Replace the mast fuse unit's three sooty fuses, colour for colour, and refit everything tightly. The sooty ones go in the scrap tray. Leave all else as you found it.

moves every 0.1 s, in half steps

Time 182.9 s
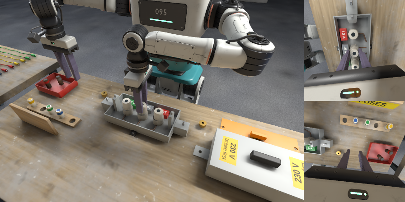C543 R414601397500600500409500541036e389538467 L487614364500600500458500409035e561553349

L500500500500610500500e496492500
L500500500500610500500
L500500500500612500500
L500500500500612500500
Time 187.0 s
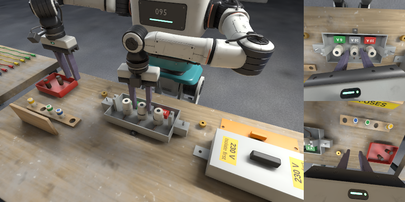C543 R414601397500600500409500541036e389538467 L487614364500600500598500478044e560553349

hold
L500500500500500500460
L500500500500500500460
L500500500500500500460
hold
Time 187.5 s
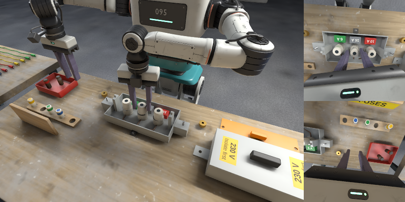C543 R414601397500600500409500541036e389538467 L487614364500600500598500480038e560553349

L500500500500500500462
hold
L500500500500508500500
L500500500500546500500
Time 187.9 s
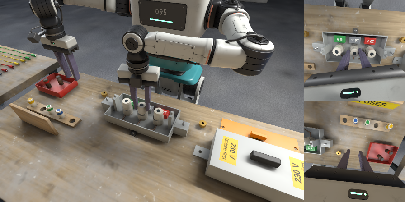C543 R414601397500600500409500541036e389538467 L487614364500600500597500478035e561553349

L500500500500588500500
L500500500500608500500
L500500500500610500500
L500500500500610500500
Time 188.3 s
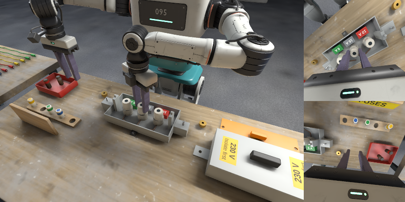C543 R414601397500600500409500541036e389538467 L487614364500600500565500424035e561553349

L500500500500610500500
L500500500500612500500
L500500500500612500500
L500500500500610500500e497490499
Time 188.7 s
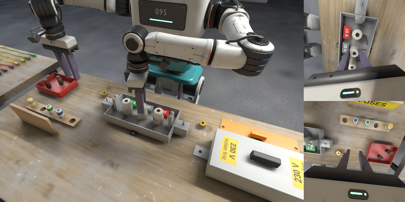C543 R414601397500600500409500541036e389538467 L487615364500600500477500403035e561553349

L500500500500610500500
L500500500500610500500
L500500500499612498500
L500500500499612498500
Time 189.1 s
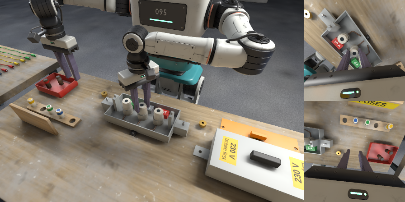C543 R414601397500600500409500541036e389538467 L487615364500600500413500452035e561552349

L500500500500610500500
L500500500500610500500
L500500500500610500500
L500500500500612500500
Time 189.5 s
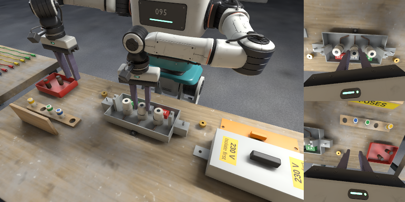C543 R414601397500600500409500541036e389538467 L487615364500600500402500522035e561553349

L500500500500612500500
L500500500500610500500
L500500500500610500500
L500500500499610498500
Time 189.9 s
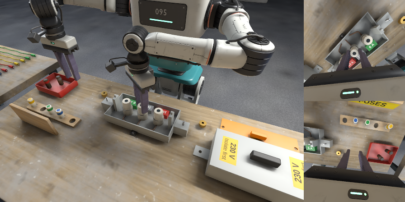C543 R414601397500600500409500541036e389538467 L487615364500600500460500592035e561553349

L500500500499604498510
L500500500500566500500
hold
hold
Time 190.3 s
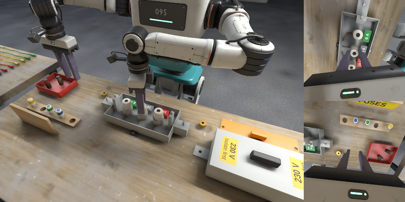C543 R414601397500600500409500541036e389538467 L487615364500600500509500600036e561553349

hold
hold
hold
hold
L498500501500454500500
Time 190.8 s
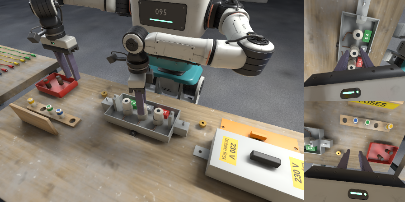C543 R414601397500600500409500541036e389538467 L487615364500600500504500600045e561553349

L500500500500408500500
L500500500500392500500
L500500500500390500500
L500500500500390500500
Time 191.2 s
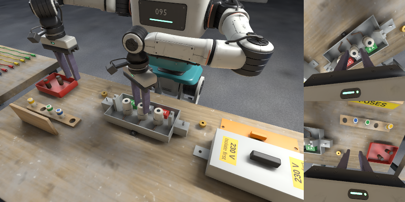C543 R414601397500600500409500541036e389538467 L487615364500600500431500572045e560553349

L500500500500390500500e502492499
L500502500500390500500
L500500500500390500500
L500500500500390500500
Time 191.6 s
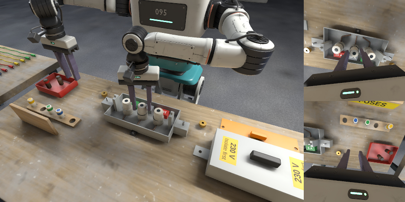C543 R414601397500600500409500541036e389538467 L487615364500600500400500508045e560553349

L500500500500388500500
L500500500500388500500
L500500500500390500500
L500500500500390500500
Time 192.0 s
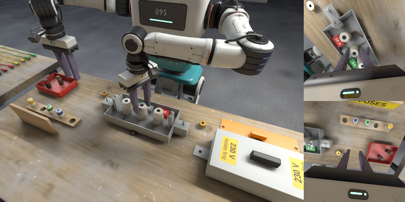C543 R414601397500600500409500541036e389538467 L487615364500600500435500424045e560553350

L500500500498390501500
L500500500498390501500
L500500500500390500500
L500500500500390500500
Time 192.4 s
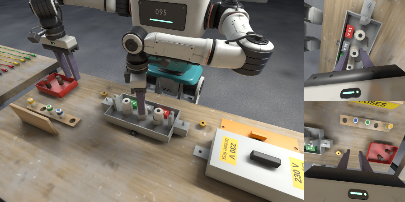C543 R414601397500600500409500541036e389538467 L487615364500600500513500401045e560553350

L500500500500390500500
L500500500498390501500
L500500500498398501500
L500500500500436500500
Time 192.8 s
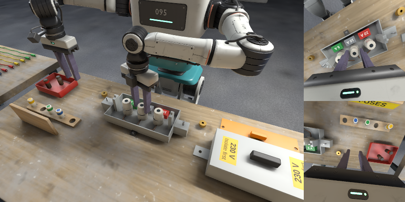C543 R414601397500600500409500541036e389538467 L487615364500600500578500437045e560553350

L500500500500476500500
hold
L500500500500502500460
L500500500500502500460
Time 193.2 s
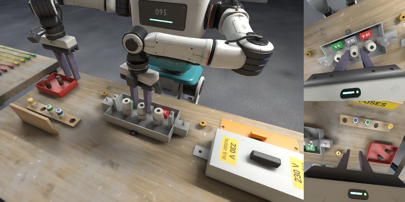C543 R414601397500600500409500541036e389538467 L487615364500600500581500441045e560553350

L500500500500500500460
hold
L500500500500500500460
L500500500500500500490
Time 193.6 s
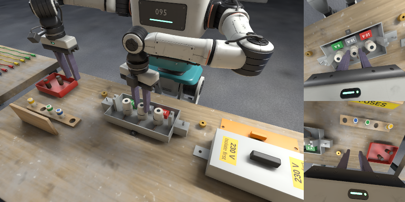C543 R414601397500600500409500541036e389538467 L487615364500600500581500441035e560553349

L500500500500508500490
L500500500500546500490
L500500500500588500500
L500500500500606500500
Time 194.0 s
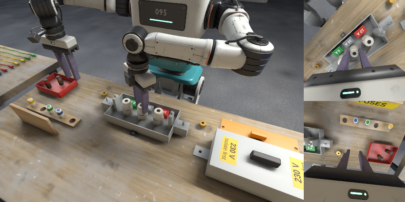C543 R414601397500600500409500541036e389538467 L487615364500600500556500417035e561553349

L500500500500610500500
L500500500502610499500
L500500500502610499500
L500500500500612500500
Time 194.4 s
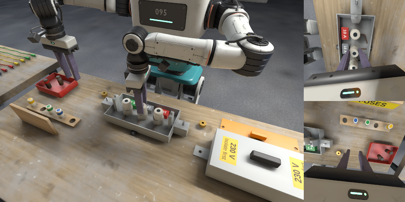C543 R414601397500600500409500541036e389538467 L487615364500600500477500403035e561554349

L500500500500612500500
L500500500502610499500
L500500500500610500500e500494500
L500500500500610500500
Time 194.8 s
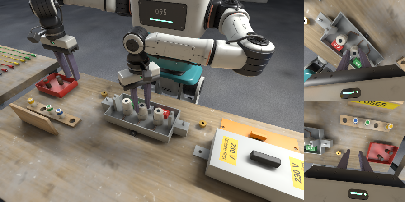C543 R414601397500600500409500541036e389538467 L487615364499600500412499452035e561553349

L500500500499610498500
L500500500499610498500
L500500500500610500500
L500500500500612500500
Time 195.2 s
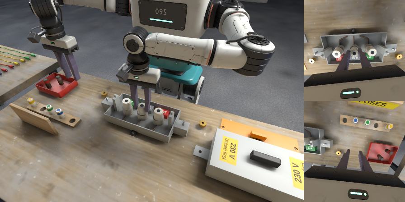C543 R414601397500600500409500541036e389538467 L487615364499600500409499542035e561553349

L500500500499612498500
L500500500499610498500
L500500500499610498500
L500500500499610498500
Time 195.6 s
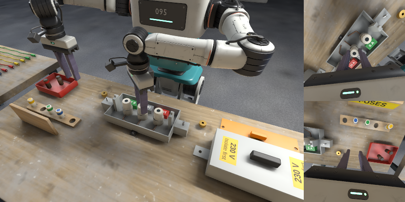C543 R414601397500600500409500541036e389538467 L487615364500600500470500595035e561553349

L500500500499604498500
L500500500500568500500
L500500500
hold
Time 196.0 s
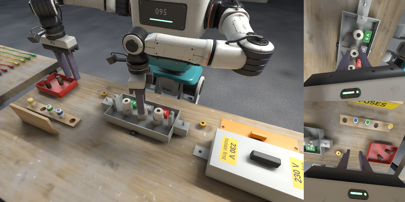C543 R414601397500600500409500541036e389538468 L487615364500600500507500600035e561553349

hold
L500500500500504500510
L500500500500504500509
hold
hold
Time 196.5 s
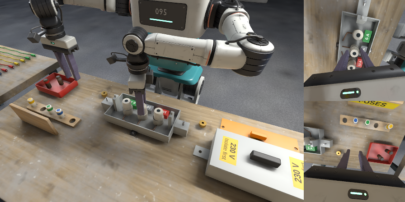C543 R414601397500600500409500541036e389538467 L487615364500600500508500600044e561553349

hold
hold
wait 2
L500484500
L498466501
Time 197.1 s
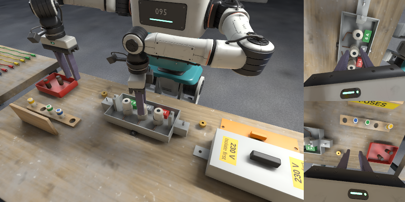C543 R414601397500600500409500541036e389538467 L487614364500600500509500600044e561553349

L487452505
L470450512499502498500
L438470529
L418498538500504500500
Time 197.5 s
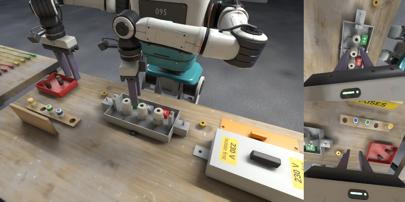C543 R415601397500600500409500541036e389538467 L482605366500600500510500600044e552548351

L438530529
L474548511
L496546500
L500534500
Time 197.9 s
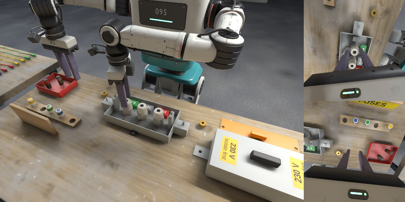C543 R415601397500600500409500541036e389538467 L471613371500600500511500599044e544552354

L501518502
L500506500
hold
L500500500500500500460
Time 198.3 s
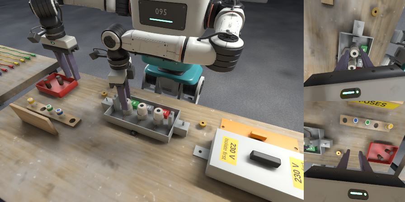C543 R414601397500600500409500541036e389538467 L472615371500600500511500599044e544553354

L500500500500500500460
L500500500500500500460
L500500500500500500464
hold
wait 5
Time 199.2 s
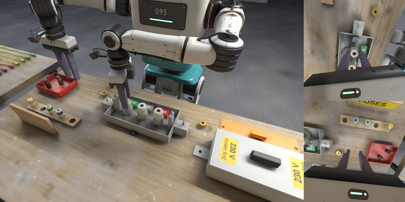C543 R414601397500600500409500541036e389538467 L472615371500600500511500599034e544553354

L500500500500456500500
L500500500500412500500
L500498500500396500500
L500498500500394500500
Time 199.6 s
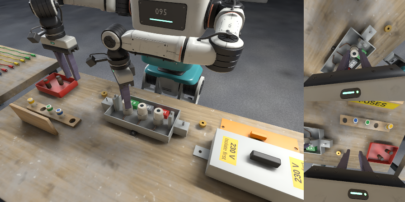C543 R414601397500600500409500541036e389538467 L472615371500600500452500588034e544553354

L500498500500394500500
L500498500500396500500
L500498500500396500500
L500498500500396500500
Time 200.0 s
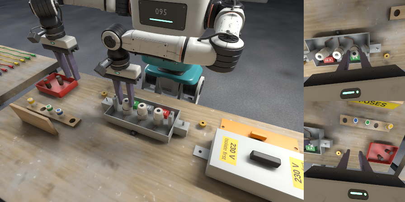C543 R414601397500600500409500541036e389538467 L472615371500600500404500527034e545553354

L500498500500396500500
L500498500500396500500
L498498501500394500500
L498498501500394500500e497490499
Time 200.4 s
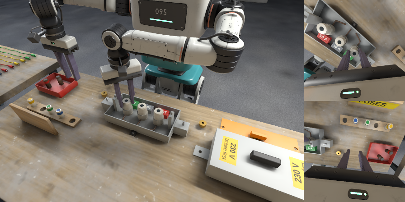C543 R415601397500600500409500541036e389538467 L472615371500600500413500451034e545553354

L498498501500396500500
L498498501500396500500
L497498499500396500500
L497498499500396500500
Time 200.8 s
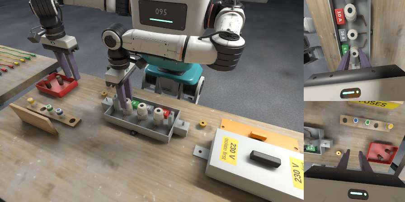C543 R415601397500600500409500541036e389538467 L472615371500600500473500404034e545552354

L497498499500396500500
L497498499500394500500
L497498499500394500500
L497498499500396500500
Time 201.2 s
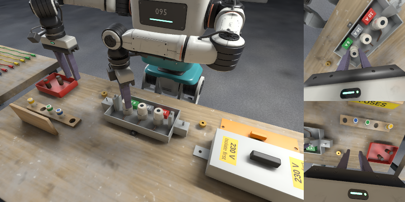C543 R415601397500600500409500541036e389538467 L472615371500600500550500413034e545552354

L497498499500396500500
L497498499500396500500
L499498498500396500500
L499498498500394500500
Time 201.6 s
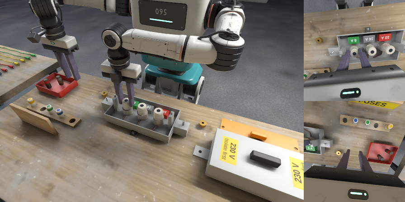C543 R414601397500600500409500541036e389538467 L472615372500600500596500474034e545552354

L499498498500394500500
L499498498500396500500
L499498498500396500500
L499498498500394500500
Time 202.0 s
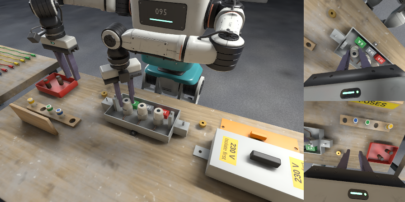C543 R414601397500600500409500541036e389538468 L472615372500600500587500550034e545552354

L499498498500394500500
L499498498500402500510
L499498498500440500500
L499500498500480500500
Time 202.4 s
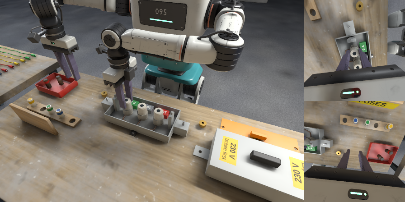C543 R414601397500600500409500541036e389538467 L471615371500600500546500589044e544552354

hold
L501500502500500500500
hold
hold
hold
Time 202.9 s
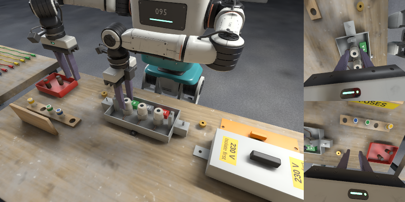C543 R414601397500600500409500541036e389538467 L471615371500600500546500589044e544552354

L502500499500546500500
L500500500500594500500
L500500500500610500500
L500500500500610500500
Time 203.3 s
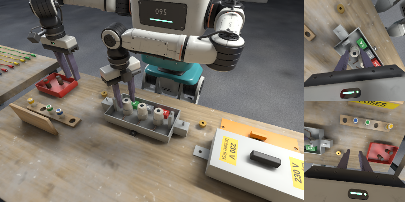C543 R414601397500600500409500541036e389538467 L472615371500600500580500560044e545552354

L500500500500610500500
L500500500500610500500
L500500500500610500500
L500500500500610500500
